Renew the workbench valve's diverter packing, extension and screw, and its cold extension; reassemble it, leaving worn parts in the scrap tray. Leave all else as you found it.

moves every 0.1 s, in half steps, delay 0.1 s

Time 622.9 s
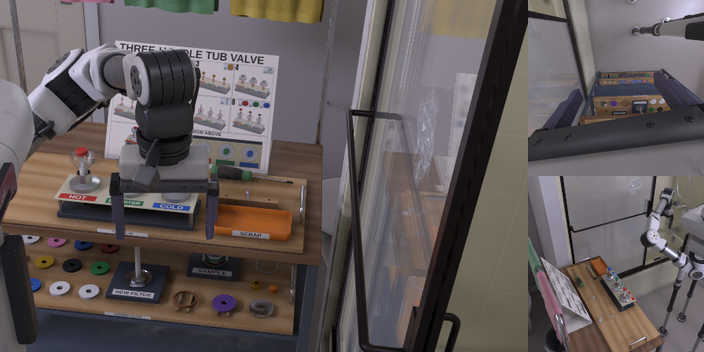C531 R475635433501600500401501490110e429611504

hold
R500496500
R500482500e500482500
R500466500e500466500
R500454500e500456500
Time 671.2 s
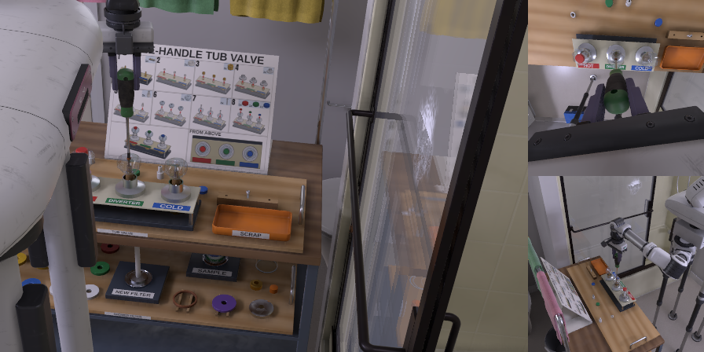C531 R440635555500600501592500540031e353594533

R500508500500392500500e497508504
R498508501498430501500e498512505
hold
hold
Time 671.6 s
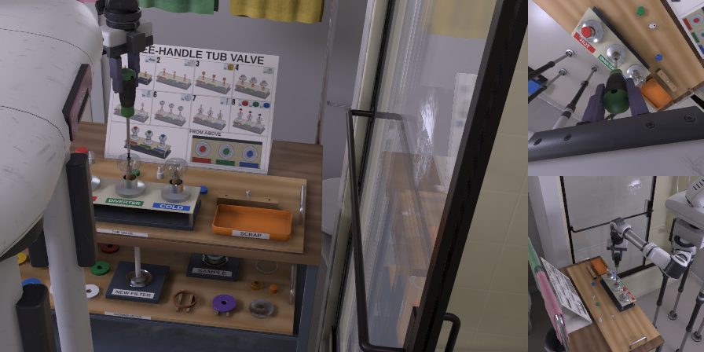C531 R439635556500600500560500580031e353595533

R500508500500498500500
hold
hold
R500496500500504500500
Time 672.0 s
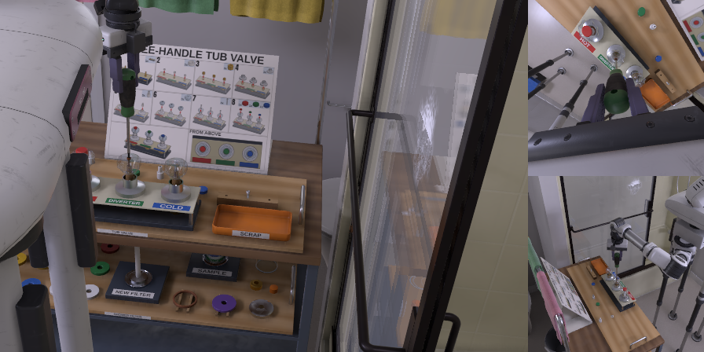C531 R439635555500600500560499580031e353595533

R500486500500516500500
R500484500499554498500
R500492500499594498500
R501500502500612500500
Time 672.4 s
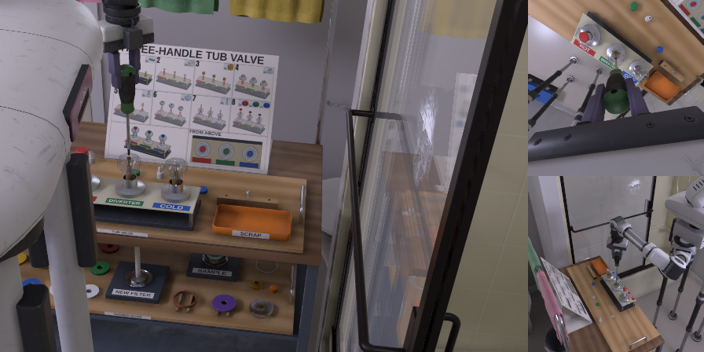C531 R439633555501600500586499551031e354599536

R503502501500616500500e509526518
R503500501500616500500e504500503
R500500500500616500500e501502502
R499500498500616500500e500500500
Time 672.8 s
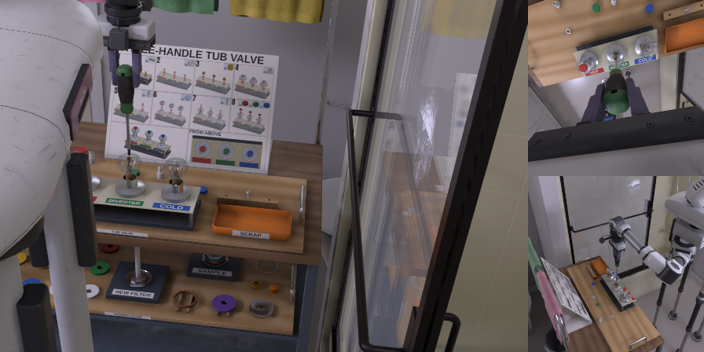C531 R440633556500600500598500479031e355602538

R502502499499618498500e499496498
R502500499499618498500e501502502
R501500497500616500500e500502500
R499500498500616500500e499498498
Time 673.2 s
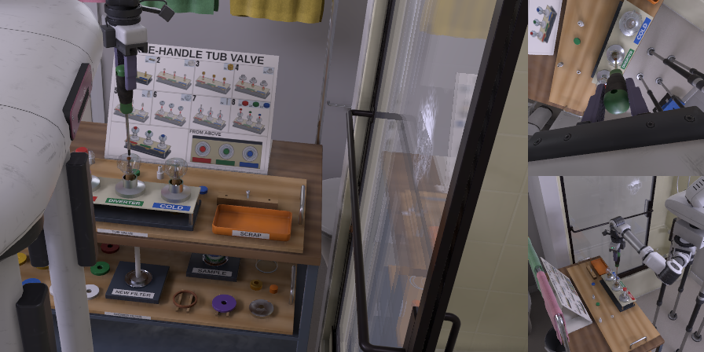C531 R440634555501600500537500407031e355602538

R499500498500618500500e500500500
R499500498499618498500e500500500
R500502500500618500500e500500500
R500500500500616500500e500500500
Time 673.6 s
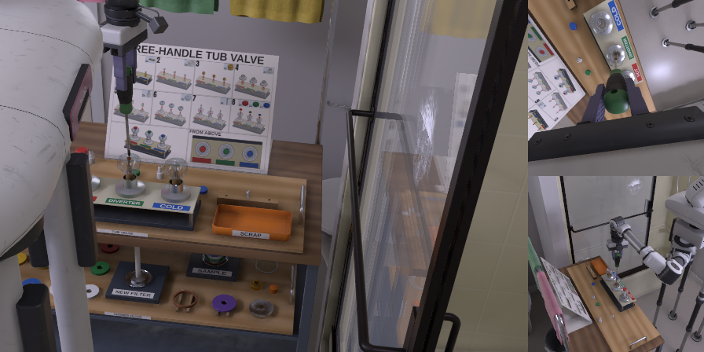C531 R440634555500600500452500412031e355602538

R499500498500616500500e500500500
R497500499500618500500e498504501
R498502501500618500500e497500499
R500502500498616501500e500500500
